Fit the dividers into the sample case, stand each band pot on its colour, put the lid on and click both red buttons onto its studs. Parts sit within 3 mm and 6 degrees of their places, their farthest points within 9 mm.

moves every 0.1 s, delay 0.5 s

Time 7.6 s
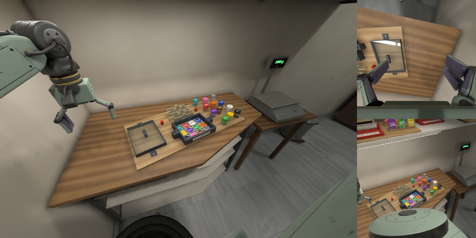C540 R428570332500600500410500456120e415537247

hold
B500499500
B501496500
B502491500
B503486500
B504482500
B505478501
B505474501
B506471501
B507467500
B507464500
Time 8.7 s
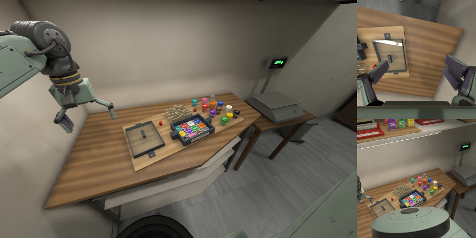C540 R428570332500600500410500456120e415537248

B508461501
B508460501
B508459501
B509458501
B509457501
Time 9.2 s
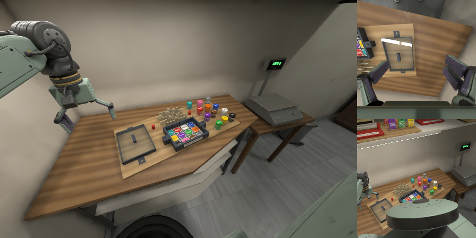C540 R428570332500600500410500456120e416537249

B509457500
B509458501
B509458501
B508458501
B508461501
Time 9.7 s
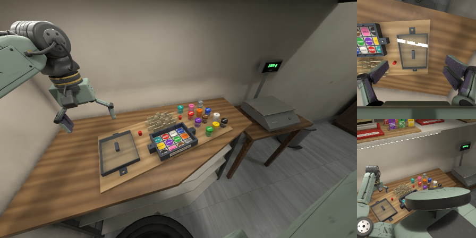C540 R428570332500600500410500456120e415537247

B508463501
B507465500
B506469500
B506472501
B505475501
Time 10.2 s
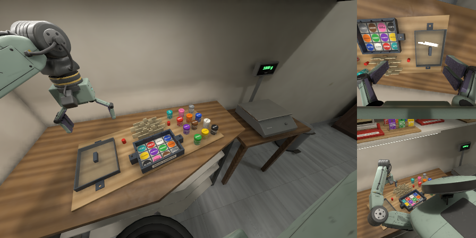C540 R428570332500600500410500456120e416537248

B504479500
B504483500
B503488500
B502492500
hold
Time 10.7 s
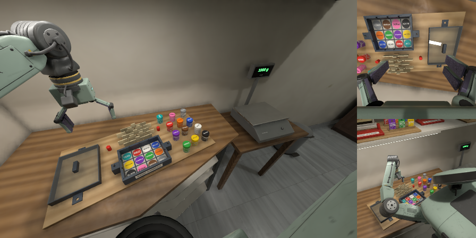C540 R428570332500600500410500456120e416537248

hold
hold
hold
hold
R501506505500508500460
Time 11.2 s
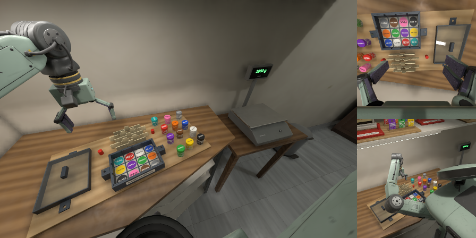C540 R428570332500600500410500456120e414537247

R502512511500516500460
R502515513500519500460
R502514513500519500460
R503513513500519500460e496510513
R502514513500519500460e497509512
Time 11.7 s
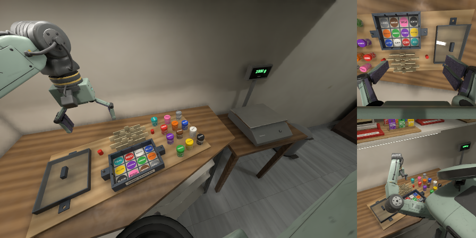C540 R428570332500600500409500457120e414538248

R502514512500519500460
R502514512500519500460
R503514513501519500460
R502514513501519500460
R502514512500519500463e498511511
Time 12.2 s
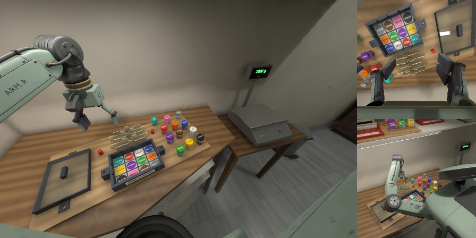C540 R429578340500600500400500492085e411545256

R502514512500519500500e500506510
R502515512500519500500e502498507
R502515512500519500500e502497506
R502514511501519501500e500505508
R502516511501520500500e499510509
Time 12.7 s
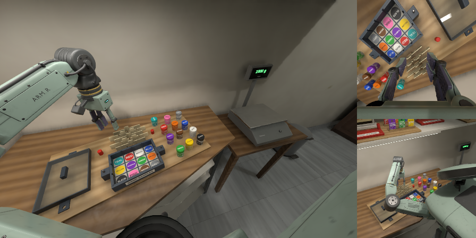C540 R430585346500600500404500529040e410552263

R502516510500519500500
R502516509500519500500
R502517508500519500500
R501517507500518500500
R501515505501515500500
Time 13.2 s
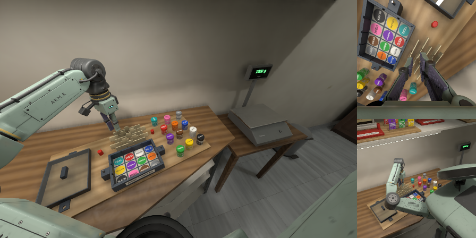C540 R431594353500600500421500561016e410554268

R501513503501511500500
R500508501
hold
R500500500500500500500
Re501496500
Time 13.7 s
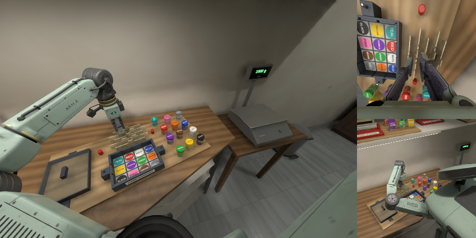C540 R432603357500600499447501585016e409561272

hold
hold
hold
R499507499
R499514498
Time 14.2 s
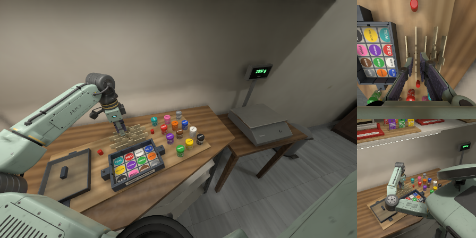C540 R432606358500600500453500588016e409562272

R499518498
R499518499500499500500
R499516499
R500513499
R500510500e500501501
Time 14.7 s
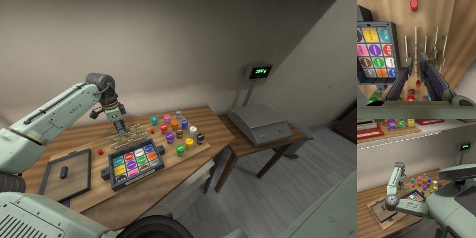C540 R432607358500600500453500588016e409563272

R500507501
R500503500
hold
hold
R500500500500500500484
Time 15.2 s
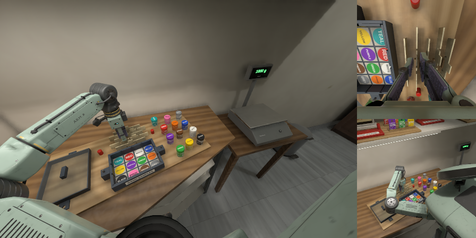C540 R432616357500600500452500588016e408567271

hold
hold
hold
hold
hold
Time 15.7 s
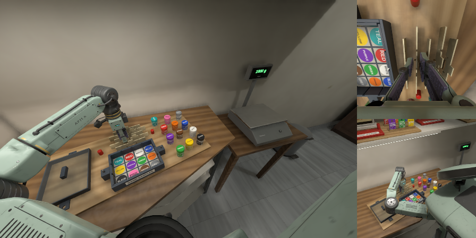C540 R432617357500600500452500588016e408567271

hold
hold
R500490500
R500478500
R500469500
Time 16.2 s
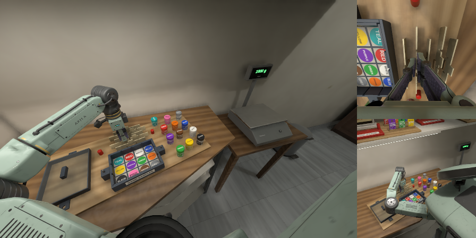C540 R432617357500600500452500588002e408567271

R501466498e504481501
R506471488
R513477476
R519487464e497489473
R522494457e499481464
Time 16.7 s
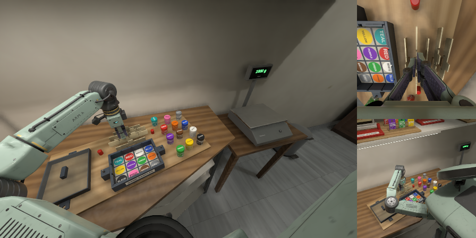C540 R432609357500600500452500588002e408564271

R524499454e500483461
R525501454e500492464
R523503457e499500468
R520505462e500502474
R514508474
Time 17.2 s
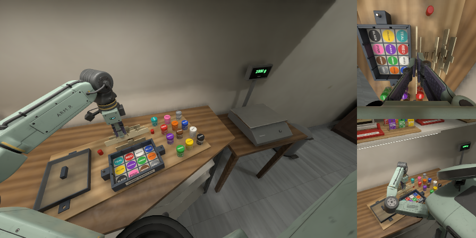C540 R439599342499600501452499588002e408555259

R508509484
R503506493
hold
hold
hold
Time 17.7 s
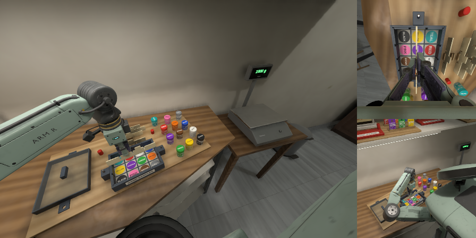C540 R450601322500600501452499588002e408554243

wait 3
R501506500
R501513500
R500516500
R500515500
R500517500e500503500
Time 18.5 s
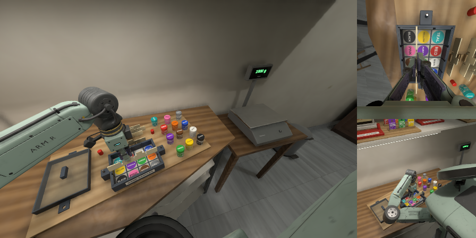C540 R451602320500600500452500588002e408555242

R500518500500501501500e499504500
R500519500e498507501
R500516500
hold
R500502500
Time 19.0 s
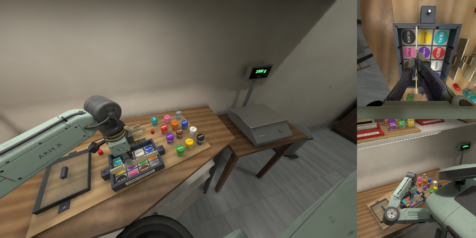C540 R451610320500600500452500588002e407558242

R500501500
hold
hold
R500501500500500500510
hold
hold
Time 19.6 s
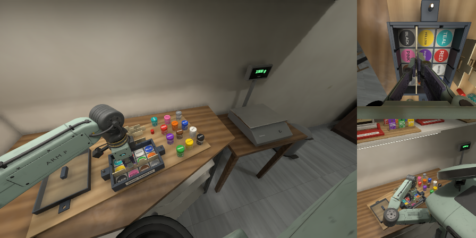C540 R451615320500600500453500588002e406561242

hold
hold
hold
R500490500
R499479502
R493475513
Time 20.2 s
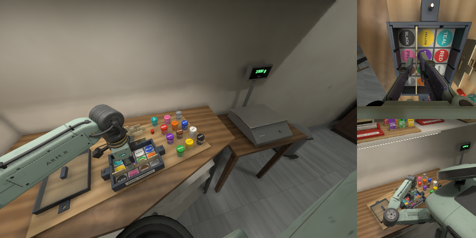C540 R451616320500600500453500588016e406561242

R486478527e503487521
R480487539e502492530
R476495546e502497536
R475499549e503500538
R474500551e505500539
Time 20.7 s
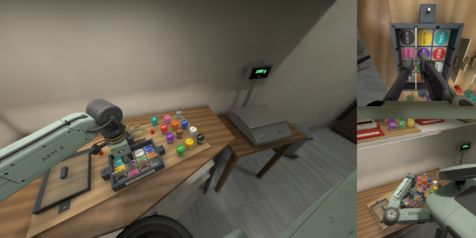C540 R450609322500600501453499588016e406558243

R474501550e506503539
R474502549e508503539
R475506546e509504537
R478510541
R486513527
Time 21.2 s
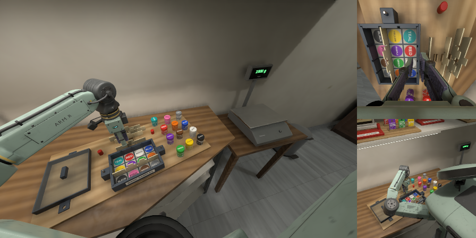C540 R438605347501600499453501588016e408556262

R492514515
R496509505
R499503501
hold
hold
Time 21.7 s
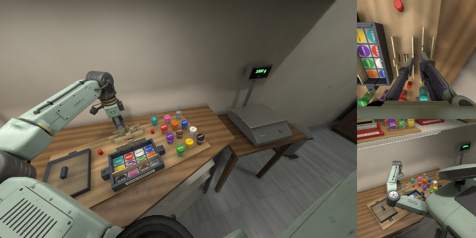C540 R426609369501600499453501588016e413559280

hold
hold
hold
R500509500499499500500
R499517500
R499517500
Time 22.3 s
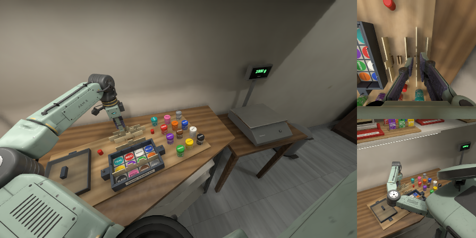C540 R425610370500600500453500588016e413561281

R500512499
R500507499
hold
hold
R500500500500500500484
hold
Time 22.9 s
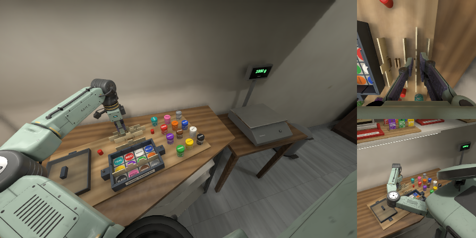C540 R425617370500600499452501588016e412564281

hold
hold
hold
hold
hold
